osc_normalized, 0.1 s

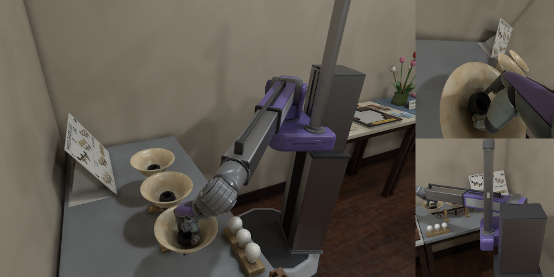R 492 636 147, 0 0 -100, 66 -75 0, 25, tips 14 15 122, 14 78 123, 7 32 70, -8 28 64, -17 31 56. Base. Camera 447 1177 726, -2 -90 -44, -100 2 1

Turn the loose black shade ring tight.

[0.000, 0.003, 0.000, -0.001, -0.001, 0.103, 0.44, 0.000, 0.000, 0.000, 0.000, 0.000, 0.000, 0.000, 0.000, 0.000, 0.007, 0.000, -0.005, 0.000, 0.000, 0.000, 0.000, 0.000, 0.000]
